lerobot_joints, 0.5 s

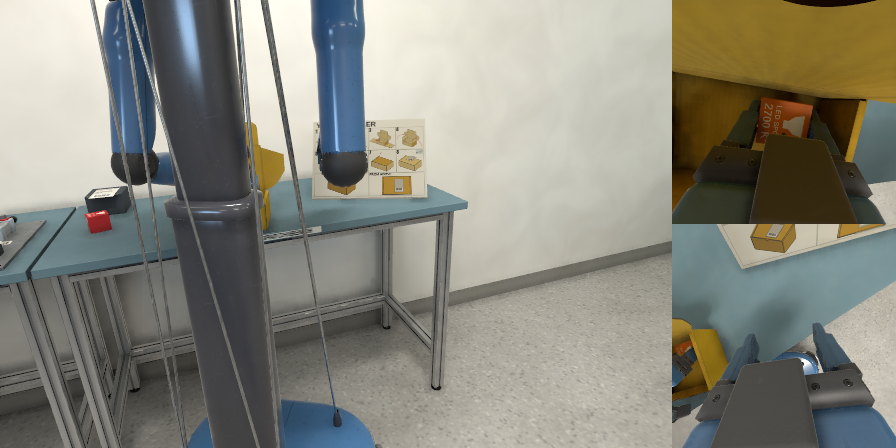R joints -13 -17 132 -1 -84 9, 417 -140 1022, 49 10 -87, 9 -99 -6, 78. L joints -21 -19 109 -15 -71 38, 394 155 885, 41 11 -91, 25 -97 0, 65. Torso joints 811. Base. Camera -841 -373 1302, 92 18 -34, 17 -98 -4
{"right_j1.pos": -13.1, "right_j2.pos": -17.1, "right_j3.pos": 131.5, "right_j4.pos": -0.8, "right_j5.pos": -84.3, "right_j6.pos": 8.6, "right_grip.pos": 83, "left_j1.pos": -21.0, "left_j2.pos": -18.5, "left_j3.pos": 109.4, "left_j4.pos": -15.3, "left_j5.pos": -70.8, "left_j6.pos": 38.2, "left_grip.pos": 69, "t1.pos": 811.3, "forward.pos": 0.0, "left.pos": 0.0, "turn_left.pos": 0.0}

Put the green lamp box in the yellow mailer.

{"right_j1.pos": -13.1, "right_j2.pos": -17.2, "right_j3.pos": 131.5, "right_j4.pos": -0.8, "right_j5.pos": -84.3, "right_j6.pos": 8.6, "right_grip.pos": 83, "left_j1.pos": -21.1, "left_j2.pos": -18.6, "left_j3.pos": 111.9, "left_j4.pos": -15.2, "left_j5.pos": -73.2, "left_j6.pos": 37.5, "left_grip.pos": 83, "t1.pos": 811.3, "forward.pos": 0.0, "left.pos": 0.1, "turn_left.pos": 0.0}
